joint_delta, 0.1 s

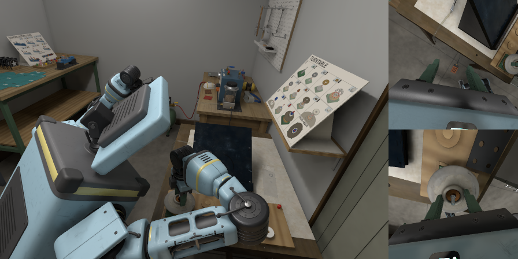R joints 143 36 -97 128 103 -84 106, 390 -116 86, 0 0 -100, -27 -96 0, 50. L joints 122 52 -38 115 93 -115 35, 484 272 280, 38 -19 -91, -42 -91 1, 65. Torso joints 262. Base. Camera 26 -569 756, 58 64 -51, 77 -63 8

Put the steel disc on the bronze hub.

R501499486502493511496512 B500500500
